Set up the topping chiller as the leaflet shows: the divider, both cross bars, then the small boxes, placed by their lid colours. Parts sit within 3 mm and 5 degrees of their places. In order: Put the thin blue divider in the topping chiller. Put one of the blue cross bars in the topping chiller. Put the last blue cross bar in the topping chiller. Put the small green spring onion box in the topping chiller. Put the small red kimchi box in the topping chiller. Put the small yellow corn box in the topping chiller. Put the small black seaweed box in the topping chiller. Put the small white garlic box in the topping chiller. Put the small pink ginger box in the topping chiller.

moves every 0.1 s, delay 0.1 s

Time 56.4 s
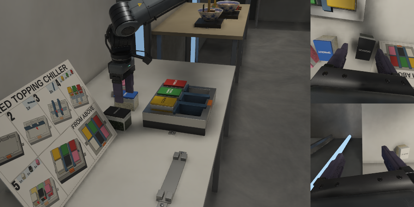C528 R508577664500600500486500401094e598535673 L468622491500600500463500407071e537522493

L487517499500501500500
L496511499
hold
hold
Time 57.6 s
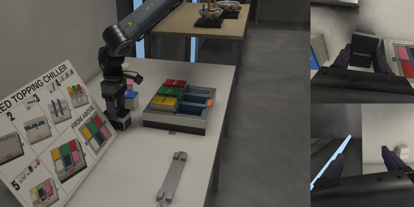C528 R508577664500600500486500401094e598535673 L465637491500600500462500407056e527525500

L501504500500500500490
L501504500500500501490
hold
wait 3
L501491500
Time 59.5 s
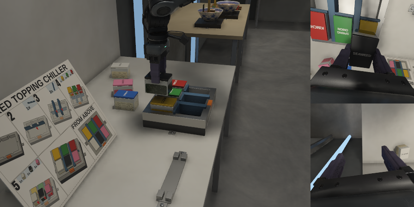C528 R508577665500600500486500401094e598536673 L508607501500600500467500405056e577510488

L551503513500498500500
L548505512
L544507510500499500500
L533510508500499500500
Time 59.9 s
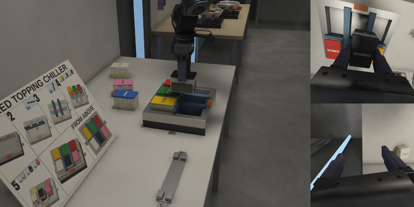C528 R509577665500600500486500401094e598536673 L530610506500600500469500405056e596502494

L521511505500499500500
L509507502
L503502501
hold
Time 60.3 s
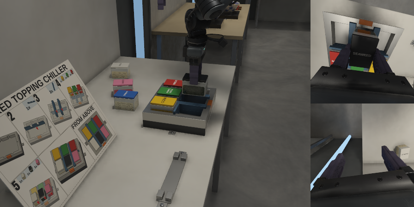C528 R509577664500600500486500401094e598536673 L536613507500600500470500405056e599500496

hold
L499507499
L498514499
L499516500
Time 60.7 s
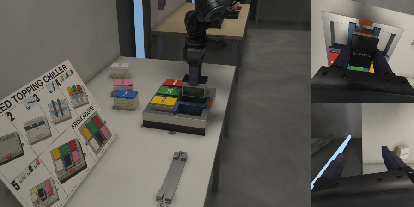C528 R508577664500600500486500401094e598536673 L535616507500600500470500405056e598502496

L500516500
L500517500
L500518500
L500517500500500501500
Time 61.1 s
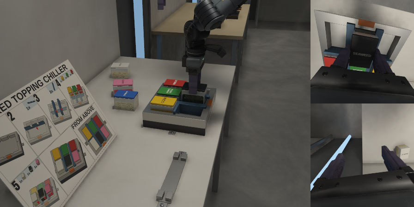C528 R509577665500600500486500401094e598536673 L535623507500600500470500405056e597505498

L501515500
L501512500
L500509500500500500514
L500504500500500500510
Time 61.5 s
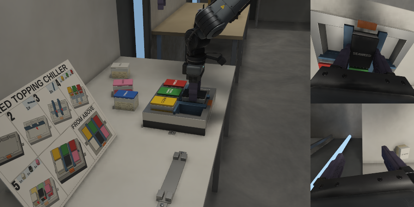C528 R508577665500600500486500401094e598536673 L535629507499600500470500405056e594509499

L500501500
hold
hold
hold
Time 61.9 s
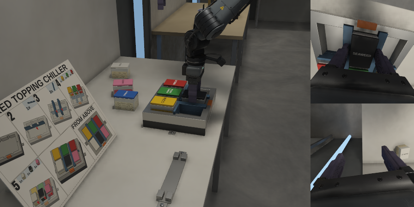C528 R508577665500600500486500401094e598536673 L535630507500600500470500405070e594509499

hold
hold
hold
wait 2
L500488500
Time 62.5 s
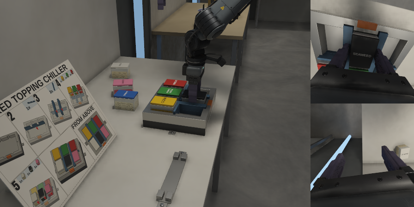C528 R508577664500600500486500401094e598536673 L535630507499600500470500405066e594509499

L498477502500500500512
L489475513
L478480527500499500500
L470487536500498500500
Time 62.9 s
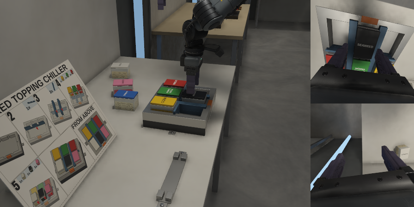C528 R509577664500600500486500401094e598536673 L532621511499600500470499405077e596507498

L467493540500497499500
L466496541501497499500
L466498542501498500500
L467499541500498500500
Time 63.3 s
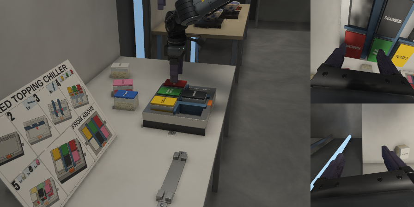C528 R508577665500600500486500401094e598536673 L518618529500600500474500403078e590518505

L467499541500498500500
L466499541500497500500
L467499541500497500500
L467499542500498500500
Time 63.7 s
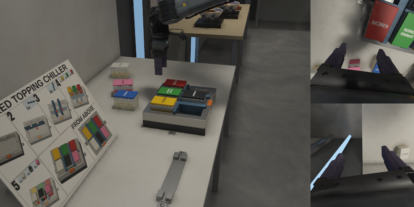C528 R508577664500600500486500401094e598536673 L503617547500600500478500402078e579530517

L467500541500498500500
L467500541500498500500
L467501541500498500500
L467501541500497500500
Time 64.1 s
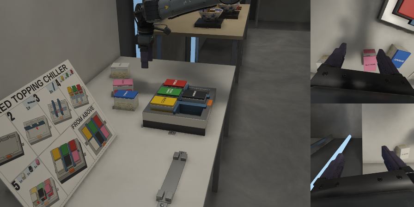C528 R509577665500600500486500401094e598536673 L487617568500600500482500402078e561540530

L467501540
L467502541501498500500
L466503541500497500500
L467505541500497500500
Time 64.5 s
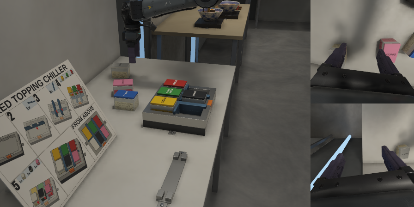C528 R509577664500600500486500401094e598536673 L472619587500600500486500401078e544543541

L467506540
L469509538500498501500
L472511534500498501500
L481514524
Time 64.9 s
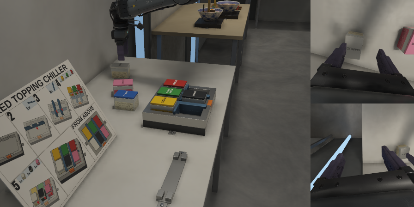C528 R508577665500600500486500401094e598536673 L460622602500600499488499401078e530541549

L489514514501499500500
L496509505
hold
hold
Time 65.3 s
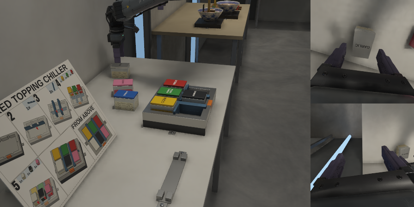C528 R508577664500600500486500401094e598536673 L456627607500600500490500401078e520538555

L501514500
L501526500500500500460
L500525499500500500460
L499519500500500501460
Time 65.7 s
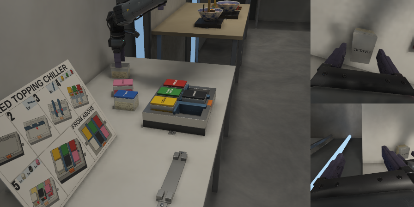C528 R509577665500600500486500401094e598536673 L456635607500600500489500401078e517537557

L500511499
L501503500500500500500
L500500499500500500460
L500500500500500500460
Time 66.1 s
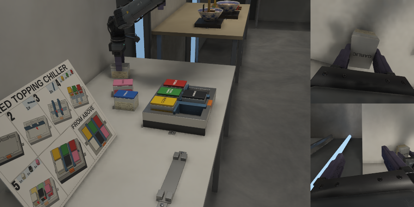C528 R508577664500600500486500401094e598536673 L456638607500600500490500401056e516536558

L500500500500500500490
L500500500500500500490
L500500500500500500490
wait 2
L500488500
L502474498
L506464490500501500500
